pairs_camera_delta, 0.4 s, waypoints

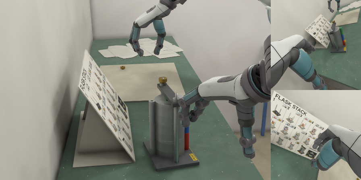R 48 -144 1320, 4 93 36, -100 3 3, 35, tips 21 30 153, 34 86 154, 9 86 154. L 169 87 750, 0 83 56, 70 40 -59, 119, tips 22 14 152, 30 -130 154, 6 -130 154. Base. Camera 620, -4 -93 -36

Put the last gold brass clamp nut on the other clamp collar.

R: position x=-28 y=-20 z=+148 rotation rx=+0.1 ry=-2.6 rz=-1.3 thumb thumb_x=+0 thumb_y=+0 thumb_z=+0 index index_x=+0 index_y=+0 index_z=+0 middle middle_x=-1 middle_y=+1 middle_z=+0 | L: position x=-1 y=+0 z=+1 rotation rx=-0.1 ry=+0.1 rz=-0.1 | base forward=+0 left=+0 turn_left=+0.0
